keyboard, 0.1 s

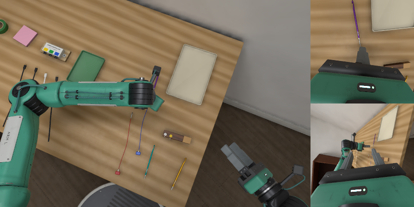R 212 684 54, -56 25 79, 59 79 17, 59. L -19 868 258, 11 97 23, 81 4 -58, 0. Camera 927, 0 96 26, 100 0 0

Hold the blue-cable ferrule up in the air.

-
